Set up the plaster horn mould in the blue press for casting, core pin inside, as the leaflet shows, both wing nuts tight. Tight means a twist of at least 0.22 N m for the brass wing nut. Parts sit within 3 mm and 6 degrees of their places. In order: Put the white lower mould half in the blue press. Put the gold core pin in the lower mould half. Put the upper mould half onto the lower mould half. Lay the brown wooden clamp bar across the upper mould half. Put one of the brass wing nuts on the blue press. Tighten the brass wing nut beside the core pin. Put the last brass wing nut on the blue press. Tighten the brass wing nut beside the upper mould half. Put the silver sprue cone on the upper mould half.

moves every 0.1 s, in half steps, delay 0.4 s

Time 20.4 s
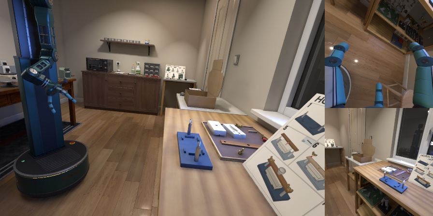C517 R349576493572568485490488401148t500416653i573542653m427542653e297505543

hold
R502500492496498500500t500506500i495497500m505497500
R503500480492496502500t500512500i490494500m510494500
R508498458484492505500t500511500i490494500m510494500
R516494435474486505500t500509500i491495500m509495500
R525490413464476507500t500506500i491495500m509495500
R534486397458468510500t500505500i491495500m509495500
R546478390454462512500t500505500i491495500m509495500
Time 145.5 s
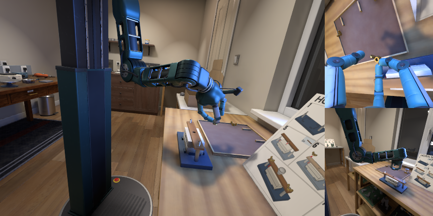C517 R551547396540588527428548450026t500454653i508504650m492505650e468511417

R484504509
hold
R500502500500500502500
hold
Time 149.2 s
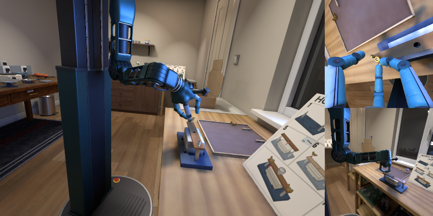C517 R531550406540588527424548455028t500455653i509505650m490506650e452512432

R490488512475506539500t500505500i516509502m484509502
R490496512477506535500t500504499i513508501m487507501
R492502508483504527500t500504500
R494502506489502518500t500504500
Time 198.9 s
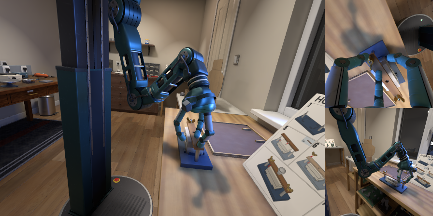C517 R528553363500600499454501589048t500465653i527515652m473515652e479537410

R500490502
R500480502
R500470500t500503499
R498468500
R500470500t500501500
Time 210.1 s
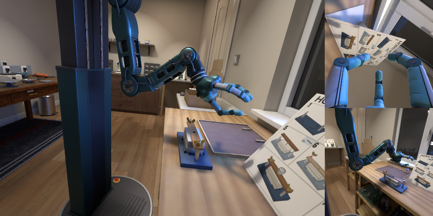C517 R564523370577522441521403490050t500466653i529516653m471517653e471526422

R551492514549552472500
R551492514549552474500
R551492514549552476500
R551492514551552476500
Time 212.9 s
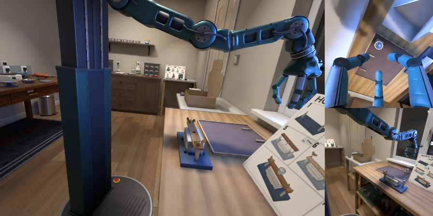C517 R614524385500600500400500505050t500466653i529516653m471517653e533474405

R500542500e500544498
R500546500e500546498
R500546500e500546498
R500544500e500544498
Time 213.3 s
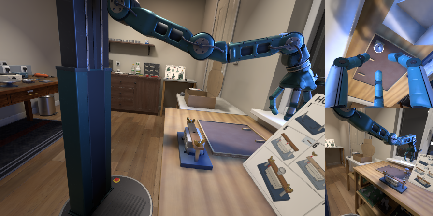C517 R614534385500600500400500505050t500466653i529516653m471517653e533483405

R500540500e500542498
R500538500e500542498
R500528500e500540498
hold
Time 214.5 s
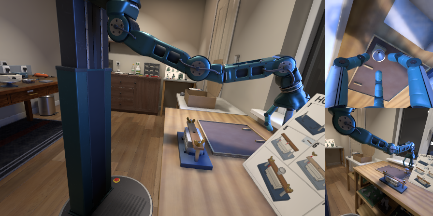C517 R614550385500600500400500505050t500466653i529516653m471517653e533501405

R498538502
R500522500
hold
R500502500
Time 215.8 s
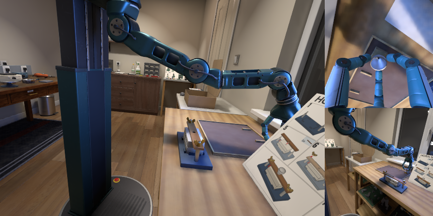C517 R613561385500600501400500505040t500472653i524514653m475514653e533504405

hold
hold
R500496500
R500482500e500484500
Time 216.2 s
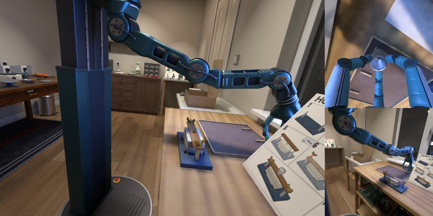C517 R613561385500600501400500505035t500473652i522513652m478513651e533504405

R500464500e500468500
R500450500e500458500
R498454500e500460500
R500458500e500462500
R500466500e500466500
R500470500e498466502
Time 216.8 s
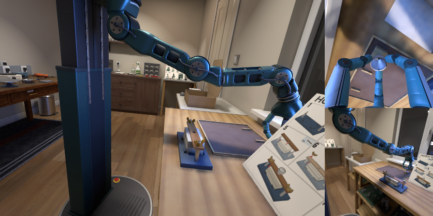C517 R614557385500600501400500505035t500473652i522513652m478513651e533501405

Re498470502
hold
hold
hold
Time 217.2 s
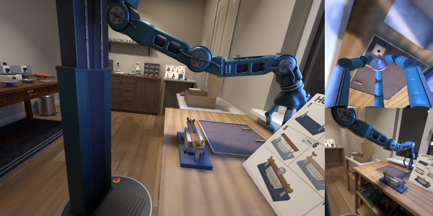C517 R614548385500600501400500505035t500473652i522513652m478513651e533493405

hold
R490502506502498504500
R477506515504496508500
R455512528509494514500
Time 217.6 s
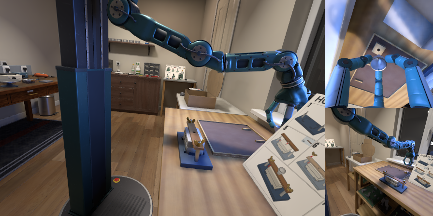C517 R613546385500600501400500505035t500473652i522513652m478513651e533489405

R437512538513490516500
R420506547515484513500
R404498552514482509500
R394488544510482502500
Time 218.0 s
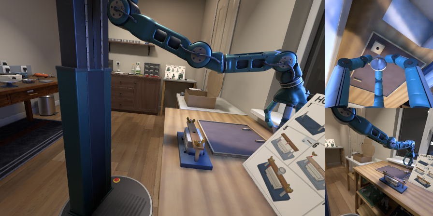C517 R611547387497600502400497503035t500473652i522513652m478513651e532491405

R391480532508484496500
R387476516504488492500
R382474502500492488500
R379478486496498488500
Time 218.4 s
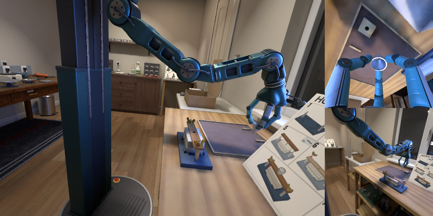C517 R595548396489599510401489493035t500473652i522513652m478513651e523506407

R379482474492504490500
R381490462492512492500
R386496452492518496500
R400502450492522500500
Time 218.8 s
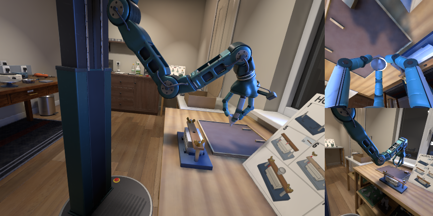C517 R572543400495599511401497484035t500473652i522513652m478513651e507523409

R418506453494522502500
R443510462496518504500
R463510473498512504500
R481506485498508504500
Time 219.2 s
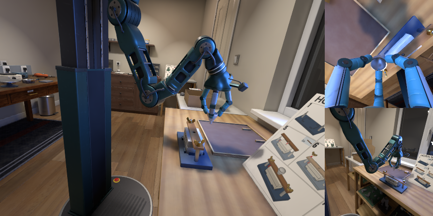C517 R548541393503600505400503491035t500473652i522513652m478513651e490533409

R494502494
hold
hold
R498502498502500500500
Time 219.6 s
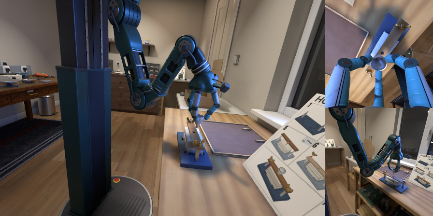C517 R536542385503600502400503503035t500474652i522513652m478513651e482536409

R494506496
R496508498502500500500
R498510500
R500512500
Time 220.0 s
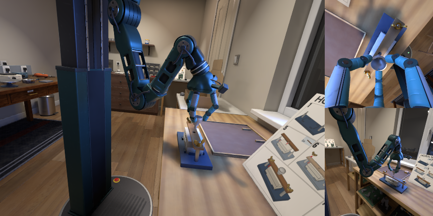C517 R534543384501600501400501505035t500473652i522513652m478513651e482536409

R500514500
R500514500
R500512500
R500506500
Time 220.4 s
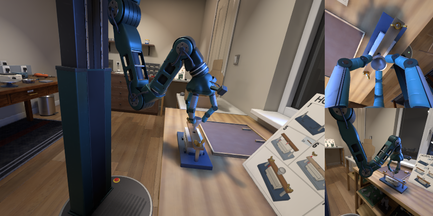C517 R533544384501600503400501505035t500473652i522513652m478513651e481537409

hold
hold
R502502500
R502504500500500498500
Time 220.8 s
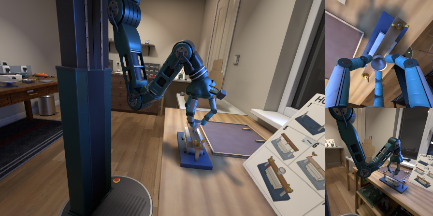C517 R533547384501600502400501505035t500474652i522513652m478513651e479538411

R502506500
R500506500
R500506500
R502506500
R502504500
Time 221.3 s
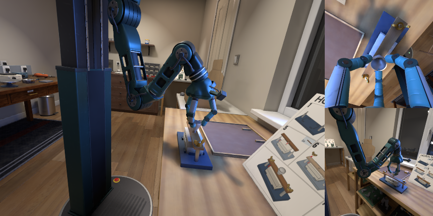C517 R534548384502600502400501505035t500473652i522513652m478513651e478538411

hold
hold
R500502500
R500504500500500498500
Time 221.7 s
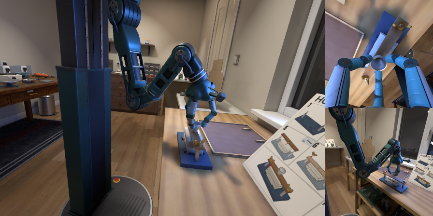C517 R534549384502600502400502505035t500474652i522513652m478513651e477538412

R500506500
R500506500500500498500
hold
R500502500
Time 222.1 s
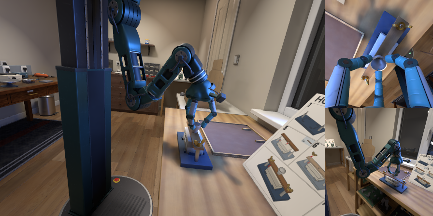C517 R534549384502600502400502505035t500474652i522513652m478513651e477538412

hold
hold
R500500500t500505498i494497498m505496498
R500498500t500501500i499500500m501500500
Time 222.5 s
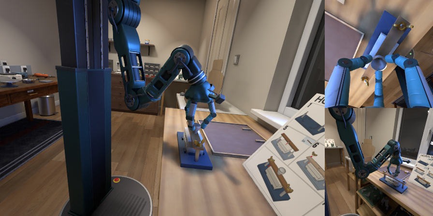C517 R534550384503600502400503505035t500474652i522513652m478513651e476539412

R500496500t500499500i501500500m499500500
R500494500t500498500i501501500m499501500
R500484500t500498500i502501500m498501500
R500474500t500498500i502501500m498501500
R500468500t500494500i507504500m494503500
R500470500t500494500m494503500
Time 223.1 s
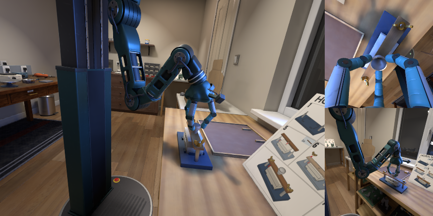C517 R534550384503600502400503505038t500472652i523513652m476514652e476539412

R500480500t500495500i505503500
hold
hold
hold
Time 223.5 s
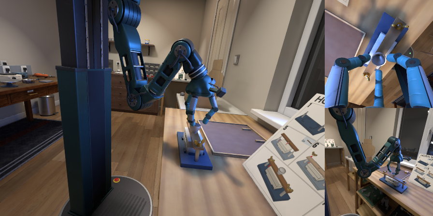C517 R533545384504600502400503505048t500467652i527516652m472516652e479537410

R504488498498500496500t500497500i503502500m497502500
R510472494494500492500t500493500i507504500m493504500
R522450489489500486500
R529432485485500479500
R535424481481500473500
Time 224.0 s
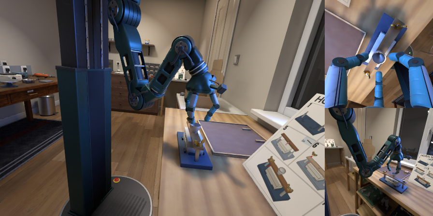C517 R534543384504600502400503505055t500464652i531518652m469518652e481537409

R535428479479500473500
R527444485483500479500
R518462489489500484500
R510480496494500492500
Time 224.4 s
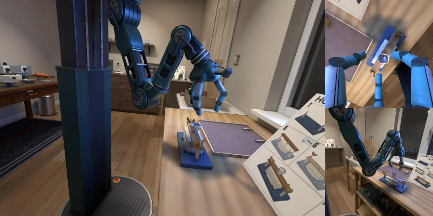C517 R538533381513599495401513505069t500457652i537521652m463521652e485535406

hold
hold
hold
hold
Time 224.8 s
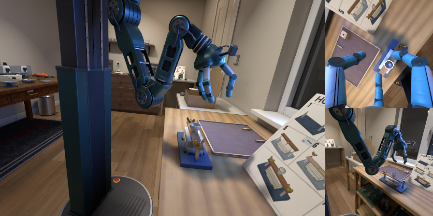C517 R544521378530594483405530502070t500457652i538522652m463522652e489532404

hold
hold
hold
hold
